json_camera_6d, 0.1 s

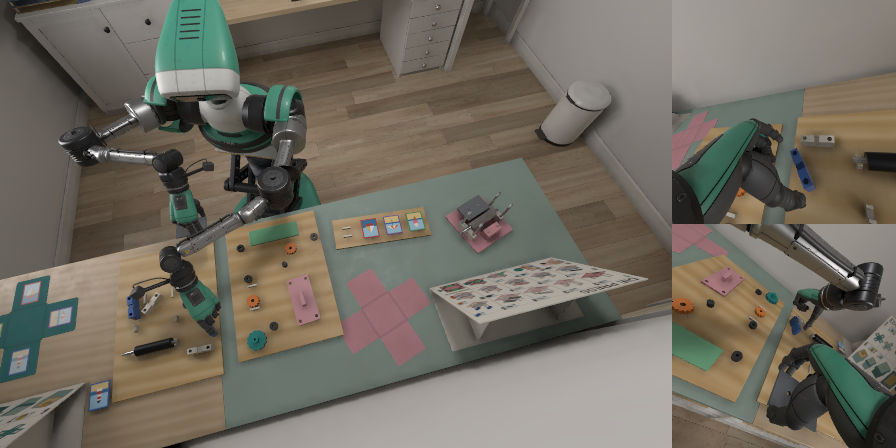R -422 0 1007, 3 43 90, 17 89 -42, 53, tips 15 12 124, 24 80 126, 6 81 125, -10 42 56, -22 42 51. L -382 274 920, -14 57 81, -68 -65 34, 57, tips 15 2 124, 15 -96 125, 6 -43 74, -10 -40 66, -21 -39 60. Base. Camera 1021, -4 -43 -90
{"right": {"position": [-0.422, 0.000, 1.007], "rotation": [0.985, -0.165, 0.042, 0.167, 0.890, -0.424], "gripper": 0.053, "thumb": [0.015, 0.012, 0.124], "index": [0.024, 0.080, 0.126], "middle": [0.006, 0.081, 0.125], "ring": [-0.010, 0.042, 0.056], "little": [-0.022, 0.042, 0.051]}, "left": {"position": [-0.382, 0.274, 0.920], "rotation": [-0.716, 0.509, -0.477, -0.684, -0.645, 0.339], "gripper": 0.057, "thumb": [0.015, 0.002, 0.124], "index": [0.015, -0.096, 0.125], "middle": [0.006, -0.043, 0.074], "ring": [-0.010, -0.040, 0.066], "little": [-0.021, -0.039, 0.060]}, "base": [0.000, 0.000, 0.000]}

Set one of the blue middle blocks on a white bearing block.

{"right": {"position": [-0.422, 0.001, 1.007], "rotation": [0.985, -0.164, 0.043, 0.167, 0.890, -0.424], "gripper": 0.039, "thumb": [0.017, 0.027, 0.123], "index": [0.023, 0.072, 0.125], "middle": [0.006, 0.073, 0.124], "ring": [-0.010, 0.042, 0.056], "little": [-0.021, 0.041, 0.051]}, "left": {"position": [-0.384, 0.280, 0.929], "rotation": [-0.717, 0.509, -0.477, -0.684, -0.646, 0.339], "gripper": 0.057, "thumb": [0.015, 0.002, 0.124], "index": [0.015, -0.096, 0.125], "middle": [0.006, -0.043, 0.074], "ring": [-0.010, -0.040, 0.066], "little": [-0.021, -0.039, 0.059]}, "base": [0.000, 0.000, 0.000]}
